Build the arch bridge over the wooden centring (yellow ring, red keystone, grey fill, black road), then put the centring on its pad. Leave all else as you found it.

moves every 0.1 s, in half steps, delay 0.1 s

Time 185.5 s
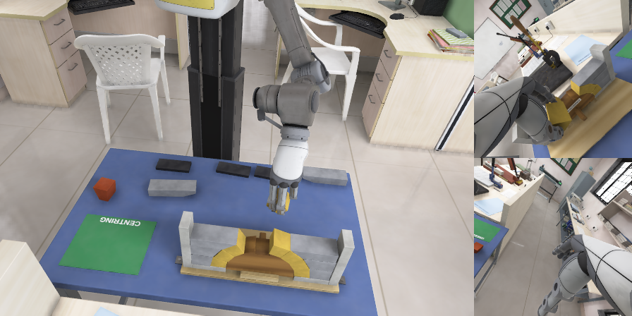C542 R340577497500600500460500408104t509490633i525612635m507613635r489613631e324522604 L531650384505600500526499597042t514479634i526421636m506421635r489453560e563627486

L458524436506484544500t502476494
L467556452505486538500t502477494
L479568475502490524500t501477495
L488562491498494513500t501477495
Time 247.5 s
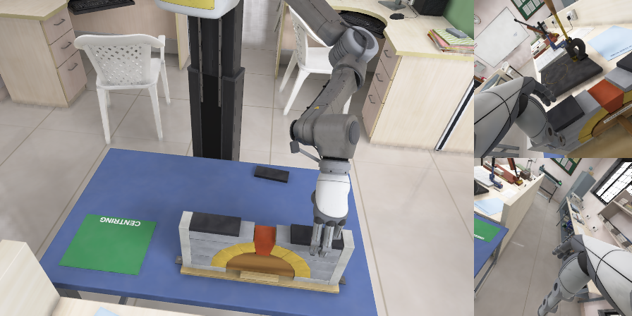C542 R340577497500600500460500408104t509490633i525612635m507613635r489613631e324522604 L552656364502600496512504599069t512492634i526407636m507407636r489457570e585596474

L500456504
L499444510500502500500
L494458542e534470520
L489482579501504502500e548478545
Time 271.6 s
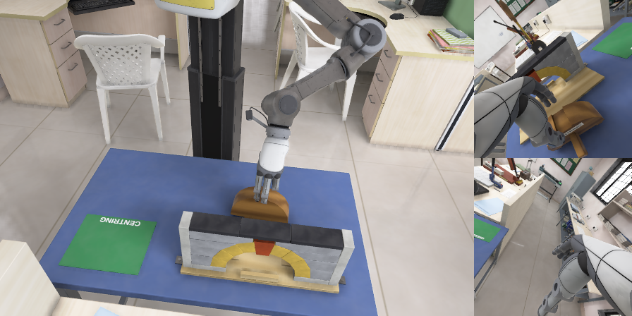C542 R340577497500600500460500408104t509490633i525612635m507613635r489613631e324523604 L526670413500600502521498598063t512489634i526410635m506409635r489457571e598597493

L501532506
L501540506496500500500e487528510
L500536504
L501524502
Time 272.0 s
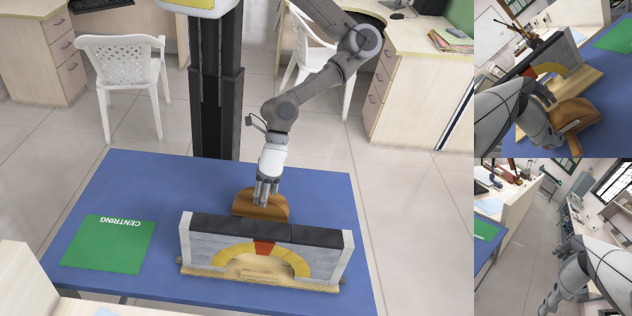C542 R340577497500600500460500408104t509490633i525612635m507613635r489613631e324523604 L526677414500600501520499598063t512489634i526410635m506409635r489457571e596601495

L501510502
hold
hold
Lt500498500i500502500m500502500
Lt501495500i500505500m500505500
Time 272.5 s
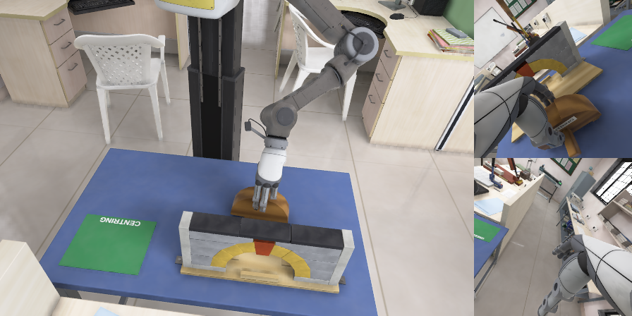C542 R340577497500600500460500408104t509490633i525612635m507613635r489613631e324523604 L526680414500600500520500598063t512489634i526410635m506409635r489457571e595604496

Lt501492500i500508500m500509500
Lt502490500i500510500m500510500
Lt501494500i500503500m500503500
Lt500491498i499504499m500504498r500500499
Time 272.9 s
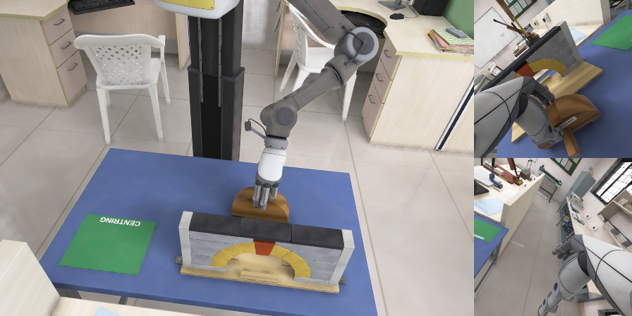C542 R340577497500600500460500408104t509490633i525612635m507613635r489613631e324523604 L526680414500600500520500598045t514480634i526418636m506418636r489457571e595604496

Lt502476494i498512497m500511496r500500497
Lt504462487i498520495m500519493
Lt504461486i498521495m500519493r500500497
Lt504459485i498523494m499522493r500500497
Lt504460485r500500497
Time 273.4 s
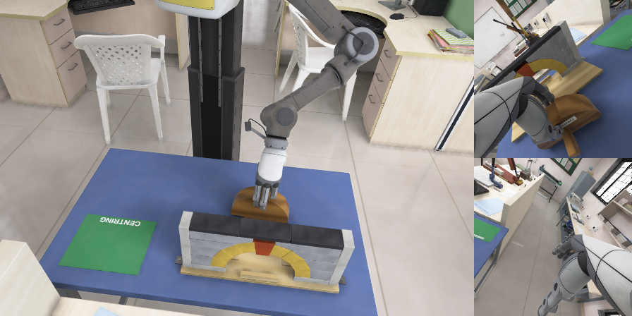C542 R340577497500600500460500408104t509490633i525612635m507613635r489613631e324523604 L526680414500600500520500598041t514477633i525420635m507419634r489457568e595604496

Lt504460485r500500497
Lt504460485r500499497
Lt504461486i498522495m499521493r500499497
L501488506t503462487r500499497
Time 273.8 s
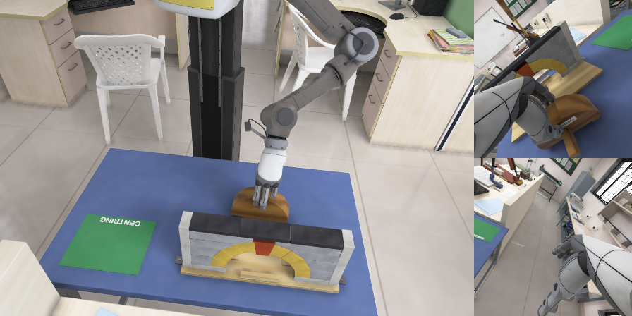C542 R340577497500600500460500408104t509490633i525612635m507613635r489613631e324523604 L526680414500600500520500598041t514477634i525420635m507420635r489456564e595604495

L499476507t503463487i498521495m500520493
L493458504t503464488i498520495m500519494r500499498
L480444502500498500500t502467490i498518496m500517495
L458446494t502469490i499517496m499516495r499498499
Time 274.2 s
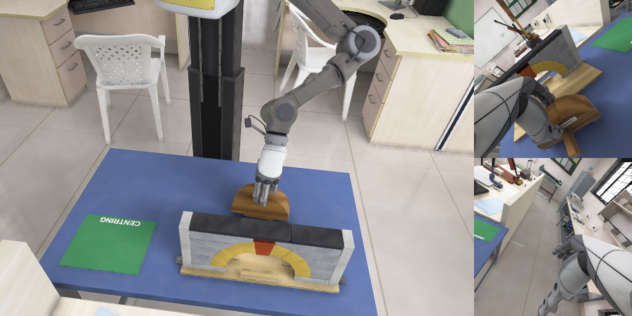C542 R340577497500600500460500408104t509490633i525612635m507613635r489613631e324523604 L526676415500600500520500598041t514478634i526420635m507420635r489455561e596602495

L437460485500498500500t502470491i499516496
L425474480t501471492i499516497m499515496
L421478477500498500500t502471491m499515495
L424482478t502470491m499516495
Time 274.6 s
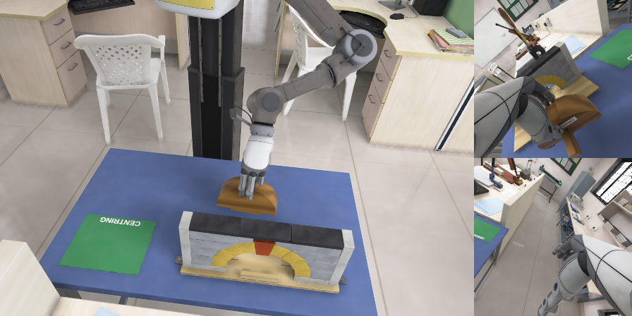C542 R340577497500600500460500408104t509490633i525612635m507613635r489613631e324523604 L516669412500600500518500598041t514478634i526420635m507420635r489453560e590604488

L425482480t502470491e440526453
L426484482t502470491i498516496e438522454
L425482480498498501500t502470491e435522456
L424486478t502470491e428522457
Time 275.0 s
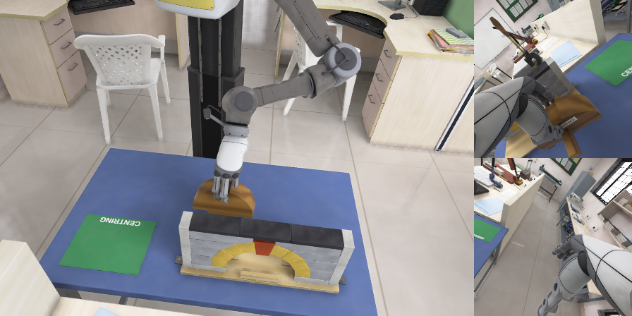C542 R340577497500600500460500408104t509490633i525612635m507613635r489613631e324522604 L497666407500600501518499598041t514478634i526420636m506420635r488453560e578610479

L424486478500498500500t502469491e428520460
L425486480t502469491i498517496e426516461
L425486480498498501500t502468491e427512463
L425488480t502468491e423510465
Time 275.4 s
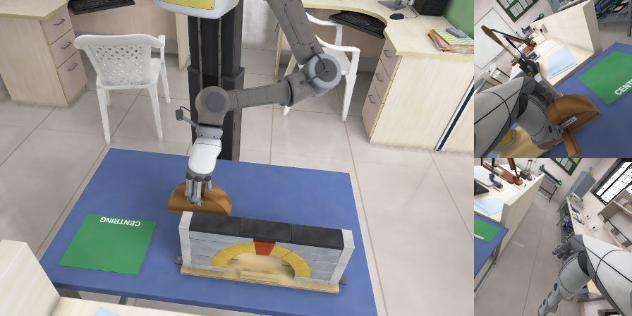C542 R340577497500600500460500408104t509490633i525612635m507613635r489613631e324522604 L481664402500600501516499599041t514478634i526420635m506420635r488453560e563615470

L425490480t502468491e423508467
L425490480500498500500t502468491m500516495e421504468
L425490480t501468491e419500469
L424490478t501468490e419498474
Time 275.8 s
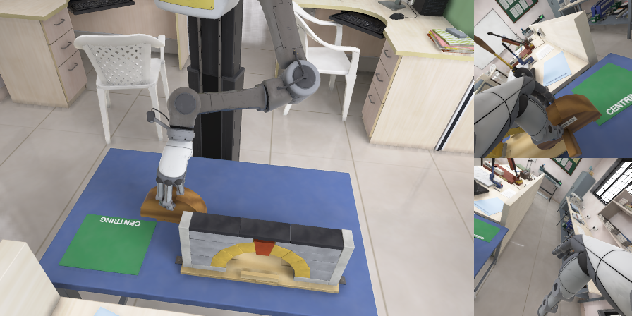C542 R340577497500600500460500408104t509490633i525612635m507613635r489613631e324522604 L464663397500600501515499599042t514478634i526420635m506420635r488453560e547616464

L424492478498498501500t501468491e418496477
L425496480t501469491i499516496e418494479
L427498479t501468491e417490482
L427500479498498501500t501468491e416488485
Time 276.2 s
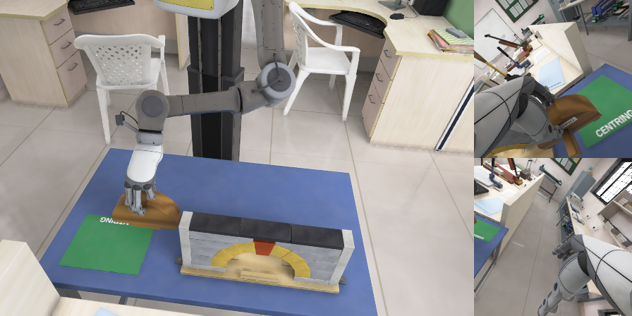C542 R340577497500600500460500408104t509490633i525612635m507613635r489613631e324522604 L447662392501600501513499599042t514478634i526420635m507420635r488453560e530616459

L428506481t501468491e414486488
L430516481498498501500t501468491e412488494
L435524481498498501500t501468491e412486498
L448536485t501468491e425490505
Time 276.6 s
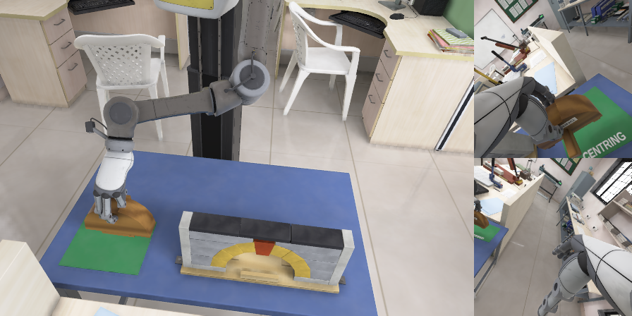C542 R339577497500600500460500408104t509490633i525612635m507613635r489613631e324522604 L431665387501600500512500599042t514478634i526421635m507420635r488453560e512613457

L466542492t501468491m499515495e440496511
L485538497t501468491e460502511
L498524501t502468490e479502507
L505510502t502468490e490502503
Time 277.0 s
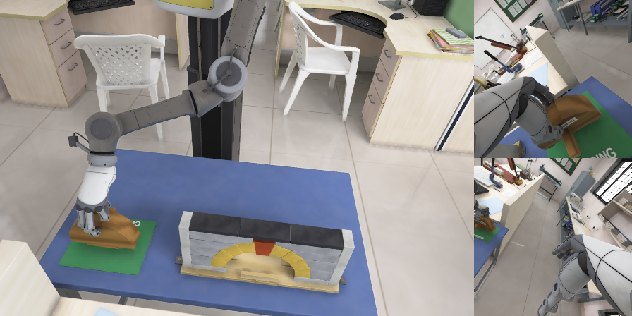C542 R339577497500600500460500408104t509490633i525612635m507613635r489613631e324522604 L422674384501600500512500599042t514478634i526421635m507420635r488453560e499612458

Lt502468490e493498499
Lt502467490i498516496m499516495
Lt502467490
Lt502467490
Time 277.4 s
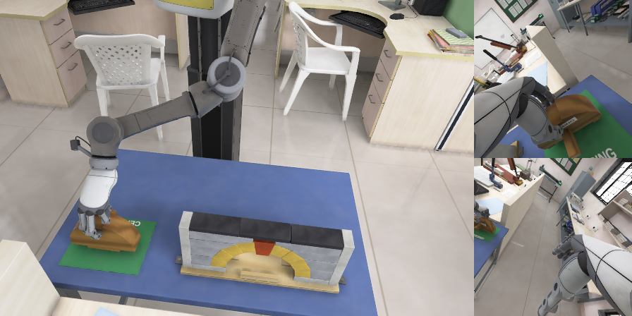C542 R340577497500600500460500408104t509490633i525612635m507613635r489613631e324522604 L422676384501600500512500599041t514478634i526421635m507420635r488453560e499613459

Lt502467490
L505494502t502467490
Lt502468490
Lt502468490
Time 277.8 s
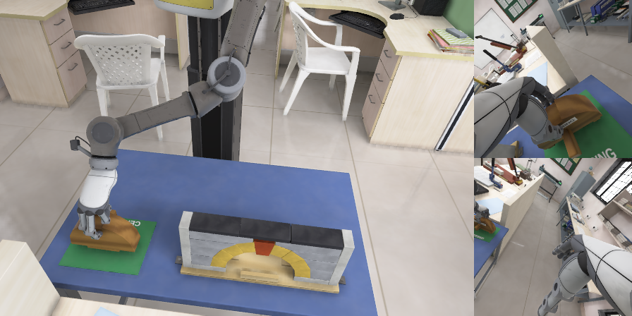C542 R339577497500600500460500408104t509490633i525612635m507613635r489613631e324522604 L422676384501600500512500599041t514478634i526421635m507420635r488453560e499613459

Lt502468490
Lt502467490
Lt502467490
L503498501500498500500t502467490
L504506500t502468490
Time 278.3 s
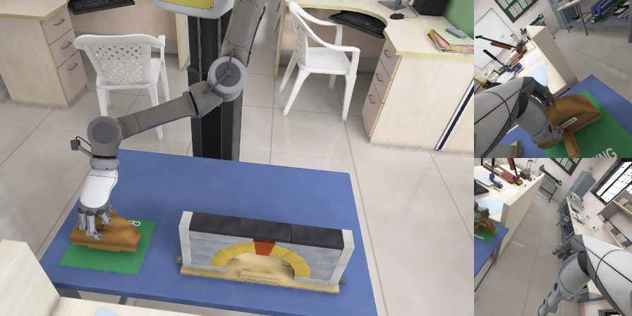C542 R339577497500600500460500408104t509490633i525612635m507613635r489613631e324522604 L422676384501600500512500599041t514478634i526421635m507420635r488453560e499613459

L504510503500498500500t502468490
L504508503t502468490
L504504503t502468490
Lt502468490
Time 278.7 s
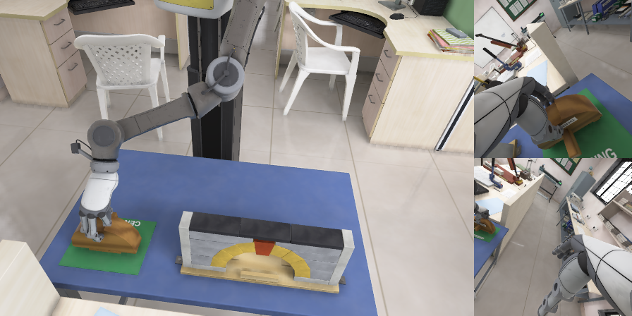C542 R339577497500600500460500408104t509490633i525612635m507613635r489613631e324522604 L422678384501600500510500599041t514478634i526421635m507420635r488453560e498613460

Lt502468490
L503494501500500500500t502468490
L503494501t502468490
Lt502468490
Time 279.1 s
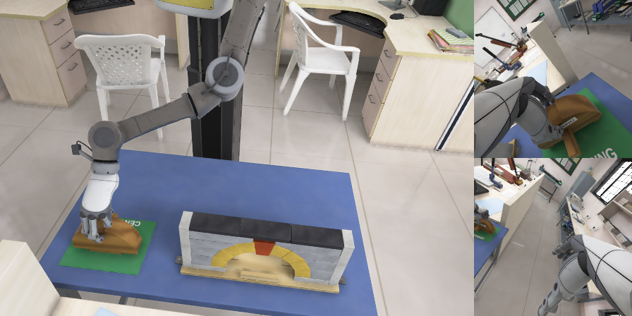C542 R340577497500600500460500408104t509490633i525612635m507613635r489613631e324522604 L422679384501600500510500599041t514478634i526421635m507420635r488453560e498613460

L502496503t501483497i499508499m500508498
Lt500501500i500501500m500501500
Li500499500m500499500
hold
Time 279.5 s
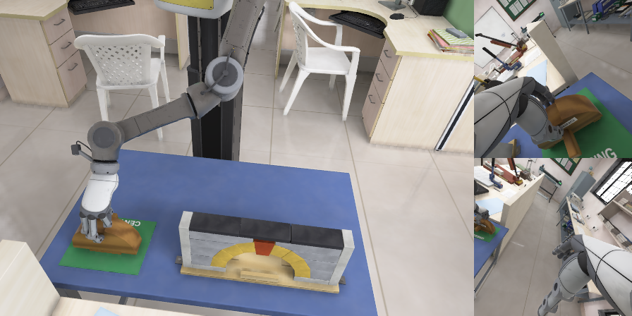C542 R340577497500600500460500408104t509490633i525612635m507613635r489613631e324522604 L422679384501600500510500599044t513480634i526420636m507420636r488453560e498613460

Lt500499500i500499500m500499500
Lt500500499i500499500m500499500
Lt499504500i500495500m500495500
Lt499507500i500492500m500492500r500502505
Lt498510500i499490500m500490500r500501505
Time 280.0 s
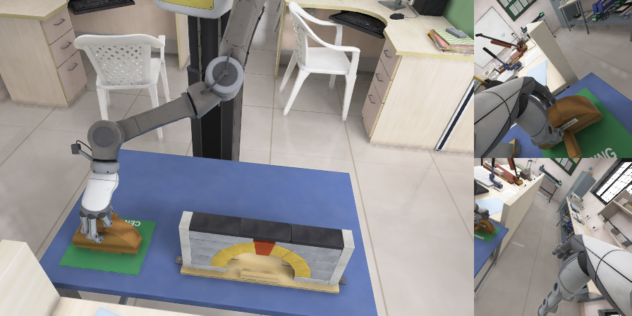C542 R340577497500600500460500408104t509490633i525612635m507613635r489613631e324522604 L422679384501600500510500599049t513483634i526417636m507417636r488453560e498613460

Li499491500m500492500r501501506
Lt499504500i500496500m500496500r501501506
hold
L503494501r500501504
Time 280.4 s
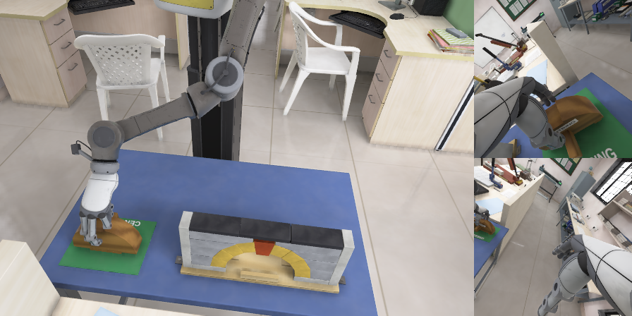C542 R340577497500600500460500408104t509490633i525612635m507613635r489613631e324522604 L422679384501600500510500599069t512492634i526407636m507407636r489455567e498613460

L503486501t500499500r500501502
L503472501
L504454503
L504438507
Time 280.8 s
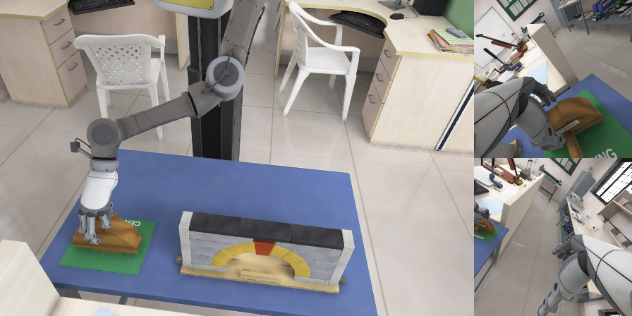C542 R339577497500600500460500408104t509490633i525612635m507613635r489613631e324522604 L422676384501600500510500599069t512492634i526407636m507407636r489456571e499613459

L504424511
L506424519e517486481
L505438529e516490487
L505460529
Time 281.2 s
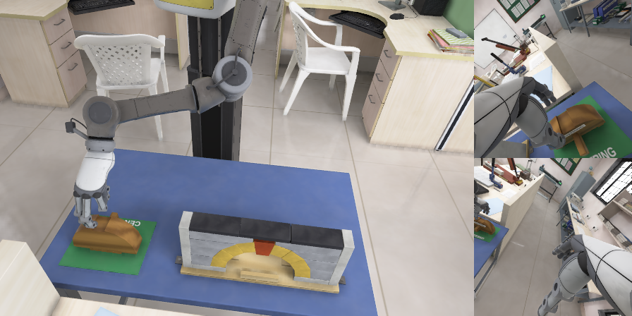C542 R340577497500600500460500408104t509490633i525612635m507613635r489613631e324522604 L423661386501600500510500599069t512492634i526407636m507407636r489457571e503611456

L505480525
L504494516
hold
L504498503
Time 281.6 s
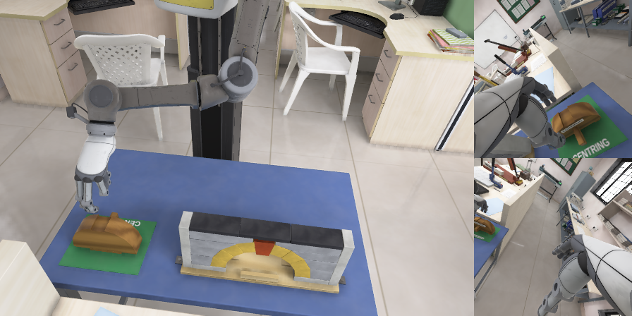C542 R340577497500600500460500408104t509490633i525612635m507613635r489613631e324522604 L423656391501600500510500599069t512492634i526407636m507407636r489457571e506611456

hold
hold
hold
hold
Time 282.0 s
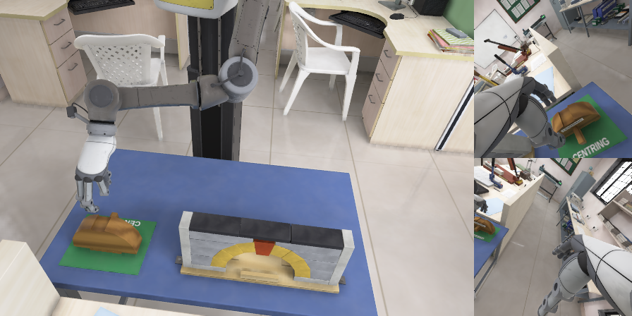C542 R340577497500600500460500408104t509490633i525612635m507613635r489613631e324522604 L423656391501600500510500599069t512492634i526407636m507407636r489457571e506612456

hold
hold
hold
hold
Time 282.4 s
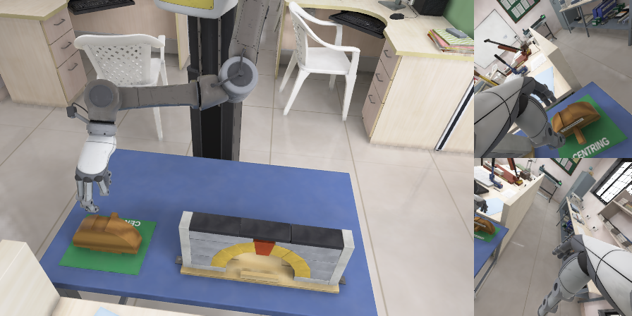C542 R340577497500600500460500408104t509490633i525612635m507613635r489613631e324522604 L423656391501600500510500599069t512492634i526407636m507407636r489457571e506612456

done
